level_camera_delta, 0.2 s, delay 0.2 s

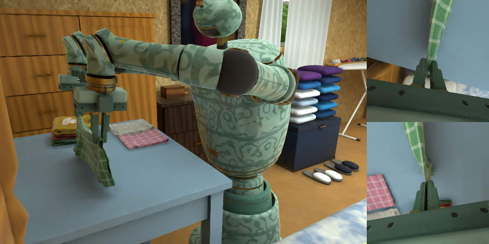R -340 229 848, -5 99 -13, -85 -11 -51, 3. L -206 230 619, -14 99 1, 85 11 51, 10. Base. Camera 1204, 0 30 95, 100 1 0

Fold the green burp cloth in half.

R512481476498501503502 L508480474498501502495 B500500500
